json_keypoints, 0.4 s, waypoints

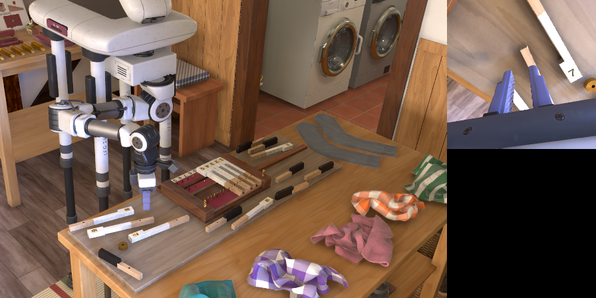R 576 -308 79, 0 1 -100, 85 -53 0, 22. Base. Camera 1625 -1131 1043, -58 64 -50, 71 70 7
{"arm": {"points": [575.7, -308.8, 199.4, 558.0, -297.0, 79.5, 593.4, -319.2, 79.3]}, "base": [0.0, 0.0, 0.000]}

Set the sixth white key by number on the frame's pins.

{"arm": {"points": [568.0, -369.6, 193.7, 548.3, -362.1, 73.8, 587.5, -376.3, 73.7]}}
